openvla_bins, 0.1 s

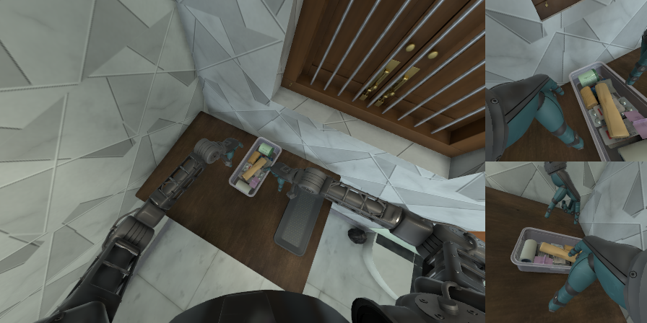R 140 82 758, -16 46 88, -56 -77 30, 70, tips 16 -11 123, 15 105 124, 7 43 74, -10 40 66. L -32 -31 791, 17 45 88, -48 82 -32, 70, tips 16 10 123, 15 -105 124, 7 -44 74, -10 -41 66. Base. Head -6 69. Camera 1605, 0 -36 -93

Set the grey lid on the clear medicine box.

143 141 123 128 135 145 191 128 128 128 128 128 128 128 128 128 128 128 128 142 143 123 128 128 128 190 128 128 128 128 128 128 128 128 128 128 128 128 128 128 128 128 128
